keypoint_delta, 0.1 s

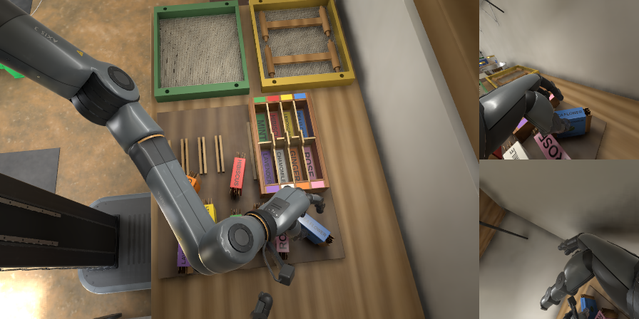R 69 387 -82, 68 -1 74, 71 26 -65, 96, tips 17 -13 122, 29 106 124, 6 107 125, -18 107 121. L 142 612 87, 51 85 -12, -47 16 -87, 25, tips 17 -18 124, 26 -75 125, 6 -44 75, -13 -40 67. Camera 722, 0 94 34, 100 0 0

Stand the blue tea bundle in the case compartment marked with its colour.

R500500500 L500499496495502498500501505t500500500i500500500m500499500r500500500
